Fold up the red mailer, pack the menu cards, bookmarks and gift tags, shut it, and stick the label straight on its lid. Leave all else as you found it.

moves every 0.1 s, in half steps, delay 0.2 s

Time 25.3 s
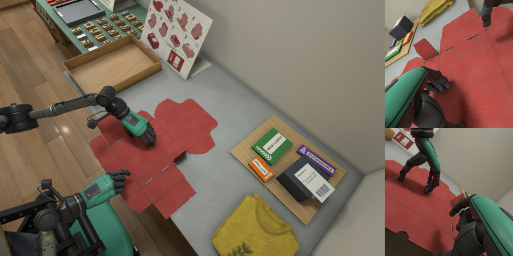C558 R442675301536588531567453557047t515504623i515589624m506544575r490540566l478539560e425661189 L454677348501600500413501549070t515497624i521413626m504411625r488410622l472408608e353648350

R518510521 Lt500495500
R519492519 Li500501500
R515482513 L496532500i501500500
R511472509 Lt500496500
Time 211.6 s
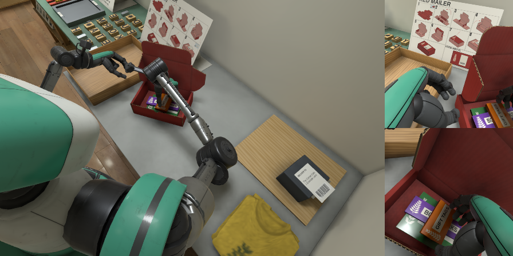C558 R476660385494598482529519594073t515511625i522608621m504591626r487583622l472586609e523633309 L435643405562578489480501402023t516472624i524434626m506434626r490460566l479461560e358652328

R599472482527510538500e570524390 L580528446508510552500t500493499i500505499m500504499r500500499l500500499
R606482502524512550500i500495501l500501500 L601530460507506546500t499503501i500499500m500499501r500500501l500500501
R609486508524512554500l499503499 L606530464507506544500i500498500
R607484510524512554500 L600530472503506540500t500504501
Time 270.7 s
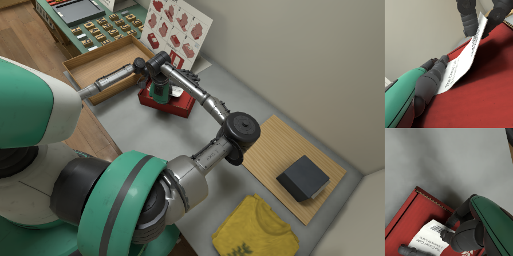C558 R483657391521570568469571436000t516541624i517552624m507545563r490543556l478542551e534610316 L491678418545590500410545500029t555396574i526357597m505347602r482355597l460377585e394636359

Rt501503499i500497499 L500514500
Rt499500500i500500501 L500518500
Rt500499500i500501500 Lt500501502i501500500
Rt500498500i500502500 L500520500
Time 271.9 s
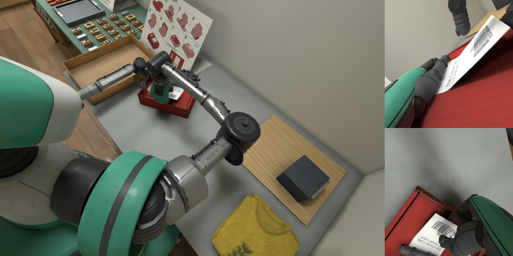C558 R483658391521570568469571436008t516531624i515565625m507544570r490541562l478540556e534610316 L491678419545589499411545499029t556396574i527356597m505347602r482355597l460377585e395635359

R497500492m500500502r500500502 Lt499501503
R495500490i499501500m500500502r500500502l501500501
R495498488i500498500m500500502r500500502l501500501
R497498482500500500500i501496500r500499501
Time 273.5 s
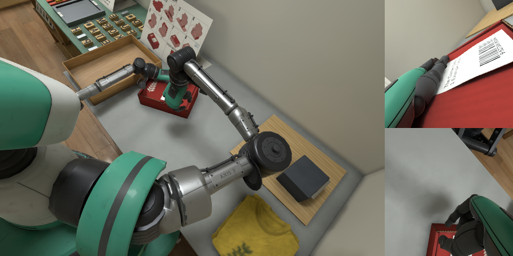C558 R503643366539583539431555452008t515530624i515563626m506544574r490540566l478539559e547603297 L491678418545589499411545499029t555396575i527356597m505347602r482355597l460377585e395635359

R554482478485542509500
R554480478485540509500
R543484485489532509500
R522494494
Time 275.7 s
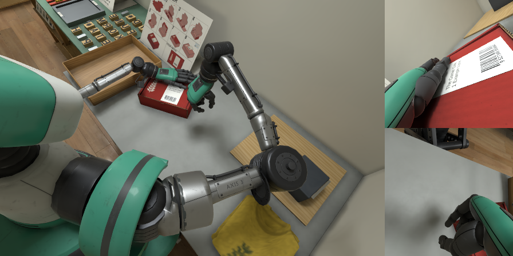C558 R518638359540591511412542476008t515530624i515563626m506544574r490540566l478539559e550602289 L488676416543590499410543502031t555398578i527356597m505347602r482355597l460377585e389638359

L428480443501516508500
L430482445499516508500e425498494
L443494456499514508500
L460510469498510506500
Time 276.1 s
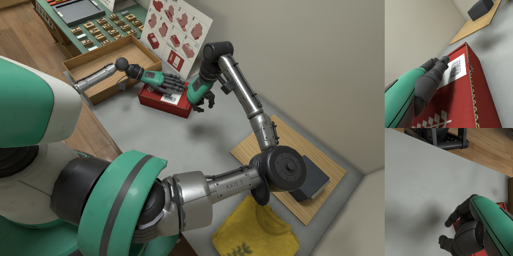C558 R518638359540591511412542476008t515530624i515563626m506544574r490540566l478539559e550602289 L471672402537593497408537514030t556396575i527356597m505347602r482355597l460377585e365642357

L479524482
L494530494
L500532500
L500530500
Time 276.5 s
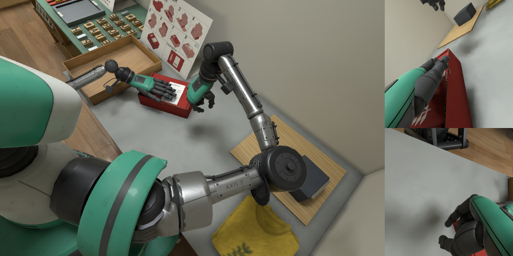C558 R518638359540591511412542476008t515530624i515563626m506544574r490540566l478539559e550602289 L463674397533594494408534519029t555396574i527356597m505347602r482355597l460377585e361643355

L500524498
L500514498m499504504r500503503
L500490500i500503504m500505505r500504504
L498464500i500504504m500505506l501501502
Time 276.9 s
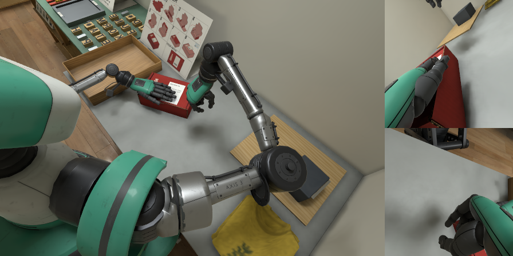C558 R518638359540591511413542476008t515530624i515563626m506544574r490540566l478539559e550602289 L463678397536593494409536519032t555396574i527354594m504343598r482352594l460376584e361645354

L490442503500498504500i500503503m500503504r501503504
L478432506502494498500i500500499r500500501l500501500
L451438512501484492500i500499499m500499499r500499500l500500499
L425446518499476488500l500500499
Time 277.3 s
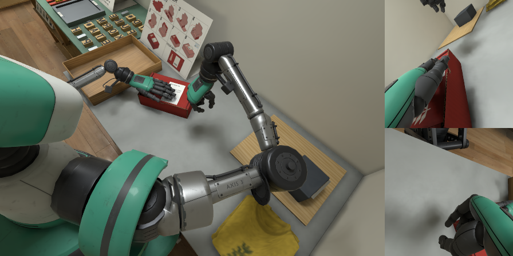C558 R518638359540591511412542475008t515530624i515563626m506544574r490540566l478539559e550602289 L462669397534594495408535518028t555396574i527358598m504348603r482356598l460377586e358642356

L413450519499472484500r500500499e407486465
L413452519499470484500r500498498
L413452521499470484500
L413450521501472484500r500499498
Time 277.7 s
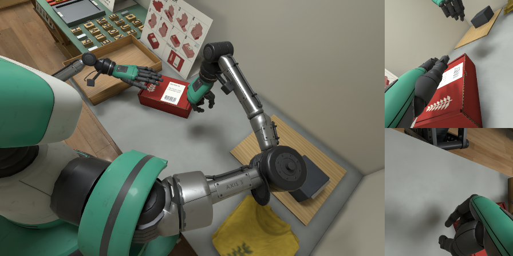C558 R518638359540591511412542475008t515530624i515563626m506544574r490540566l478539559e550602289 L446657401544590502410544501029t555396574i527357597m504347602r482356599l460378585e339639348

L413452521501472484500r500498498
L419456518499474484500
L451472512499484490500r500499498
Lr500498498
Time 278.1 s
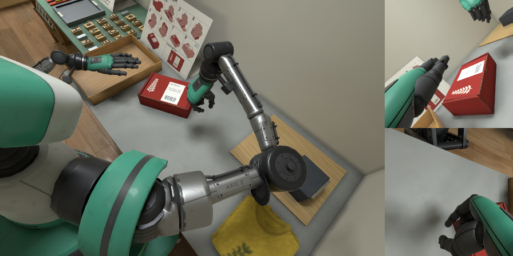C558 R518638359540591511412542476008t515530624i515563626m506544574r490540566l478539559e550602289 L428646406553584514418555483029t555396574i527357597m504347602r482356599l460378585e323633337

L500500502
Lr500499498
Lr500498498
hold
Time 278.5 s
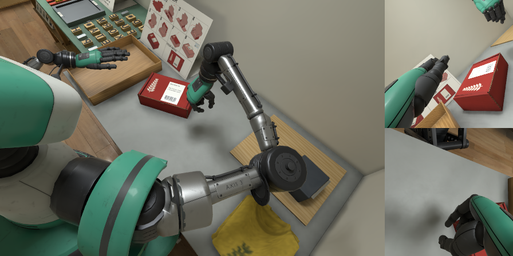C558 R518638359540591511412542476008t515530624i515563626m506544574r490540566l478539559e550602289 L424643407555582516420557479029t555396574i527357597m504347602r483355598l460378585e322632336

Lr500499498
Lr500498498
hold
Lr500499498
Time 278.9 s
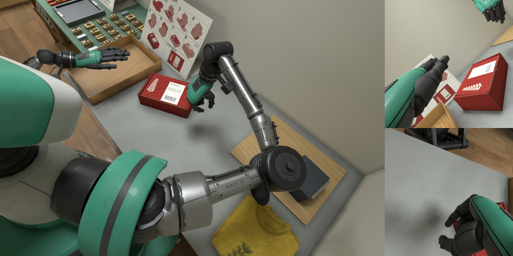C558 R518638359540591511412542476008t515530624i515563626m506544574r490540566l478539559e550602289 L424643407555582516420557479029t555396574i527357597m504347602r483355598l460378585e322632336

Lr499498498
hold
Lr500498497
Lr500498498
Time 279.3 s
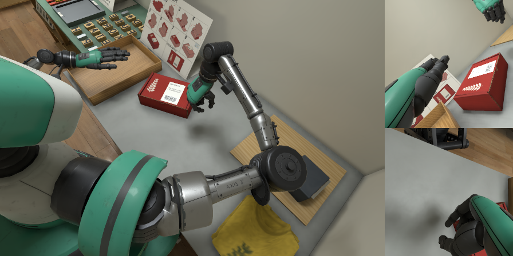C558 R518638359540591511412542476008t515530624i515563626m506544574r490540566l478539559e550602289 L424643407555582516420557479029t555396574i527357597m504347602r482356599l460378585e322632336

hold
Lr500499498
Lr500498498
hold
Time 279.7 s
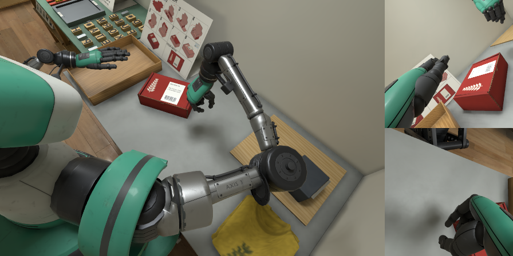C558 R518638359540591511412542476008t515530624i515563626m506544574r490540566l478539559e550602289 L424643407555582516420557479029t555396574i527357597m504347602r482355598l460378585e322632336

Lr500499498
Lr500498498
hold
Lr500499498
Lr500498498
hold
Lr500499498
Lr500498498
hold
Lr500499498
Lr499498498
hold
Lr500498497
Lr500498498
hold
Lr500499498
done
